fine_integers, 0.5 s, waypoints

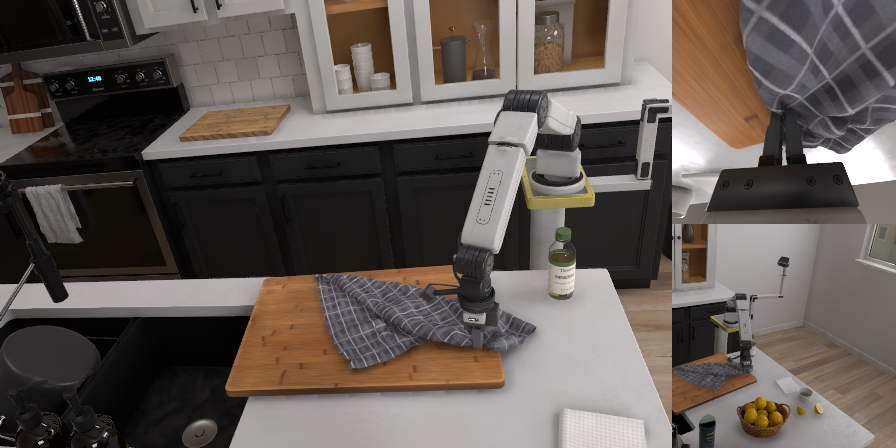R 629 -223 35, 0 0 -100, -98 20 0, 4. Camera 1486 -233 819, -84 -23 -49, -17 97 -16
62851,-22296,3455,-19890,24308,1,350

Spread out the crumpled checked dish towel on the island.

62545,-22195,6811,-19750,24425,1,430
